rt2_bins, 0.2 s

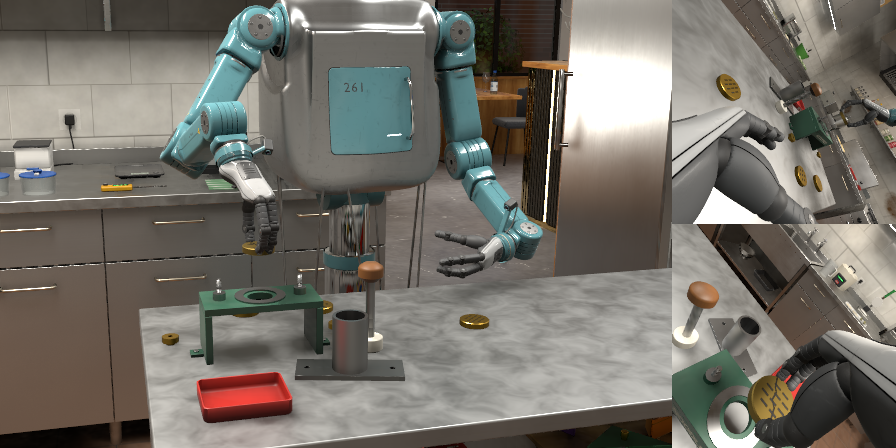R 482 -379 194, 0 0 -100, 99 12 1, 47, tips 15 14 124, 21 77 125, 4 75 125. L 326 69 97, -37 -92 13, -87 39 31, 96, tips 15 12 123, 21 -106 124, 4 -106 125. Base. Camera 1801 -789 556, -90 38 -23, 38 92 1

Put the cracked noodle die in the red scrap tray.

0 128 128 128 128 128 128 171 128 128 128 128 128 128 128 128 128 128 128 128 128 128 128 0 128 128 128 128 128 128 128 128 128 126 123 133
